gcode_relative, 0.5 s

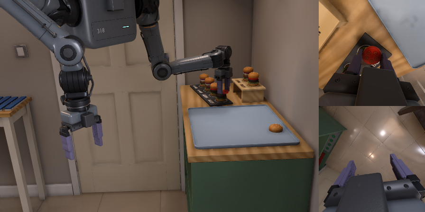R 352 -401 1045, 0 0 -100, 0 -100 0, 94. L 238 612 941, 0 0 -100, -19 -98 0, 48. Base. Camera 1095 -907 1460, -62 71 -33, 76 64 -6

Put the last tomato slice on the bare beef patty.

T2 G91 G1 X-24.4 Y18.9 Z-16.0 A0.1 B0.4 C0.8 S47.6
